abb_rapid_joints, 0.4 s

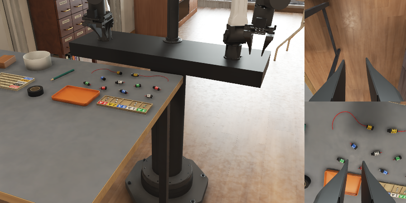R joints 31 19 83 80 92 22, 317 -130 973, -2 -4 -100, -15 99 -4, 22. L joints -28 -6 112 68 85 -25, 265 410 965, 14 -3 -99, -4 100 -4, 34. Camera 1266 515 1311, -79 -38 -48, -42 91 -1
T_ROB_R: MoveAbsJ [31.3,19.0,83.5,79.7,91.5,22.4], vmax, fine, tool0;
T_ROB_R: g_MoveTo 22.2;
T_ROB_L: MoveAbsJ [-27.5,-5.9,111.7,67.7,84.7,-24.7], vmax, fine, tool0;
T_ROB_L: g_MoveTo 33.5;

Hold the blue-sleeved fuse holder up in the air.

T_ROB_R: MoveAbsJ [36.4,32.2,74.4,72.7,89.2,1.8], vmax, fine, tool0;
T_ROB_L: MoveAbsJ [-11.3,-20.0,124.5,60.0,75.0,-1.7], vmax, fine, tool0;
